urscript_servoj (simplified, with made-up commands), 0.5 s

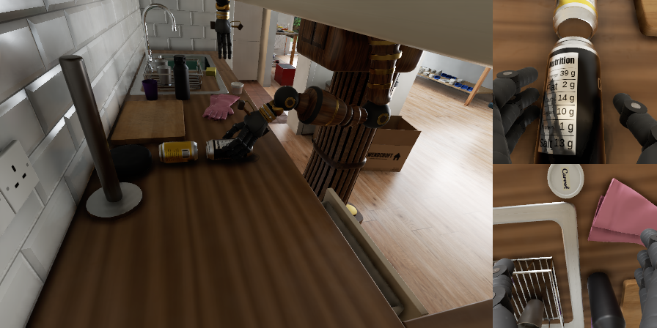R joints -32 138 123 -66 38 125, 434 -370 1115, 0 0 -100, 0 100 0, 126, tips 0 -75 145, 23 74 147, 0 74 147, -23 74 147. L joints -17 4 123 3 -57 91, 506 248 953, 75 -1 -66, -2 -100 0, 78, tips 0 50 145, 23 -46 147, 0 -46 147, -23 -46 147. Torso joints 886. Camera 641 949 1374, -23 -79 -57, -97 23 7
right: servoj([-0.5581, 2.4149, 2.1395, -1.1535, 0.6637, 2.1890])
right: rq_move(0)
right: set_thumb([0.000, -0.075, 0.145])
right: set_index([0.023, 0.074, 0.147])
right: set_middle([0.000, 0.074, 0.147])
right: set_ring([-0.023, 0.074, 0.147])
left: servoj([-0.3026, 0.0680, 2.1406, 0.0479, -0.9886, 1.5894])
left: rq_move(97)
left: set_thumb([0.000, 0.050, 0.145])
left: set_index([0.023, -0.046, 0.147])
left: set_middle([0.000, -0.046, 0.147])
left: set_ring([-0.023, -0.046, 0.147])
set_torso([0.886])

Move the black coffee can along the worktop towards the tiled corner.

left: servoj([-0.3097, 0.0659, 2.1273, 0.0480, -0.9679, 1.5897])
left: rq_move(126)
left: set_thumb([0.000, 0.042, 0.145])
left: set_index([0.023, -0.040, 0.147])
left: set_middle([0.000, -0.040, 0.147])
left: set_ring([-0.023, -0.040, 0.147])
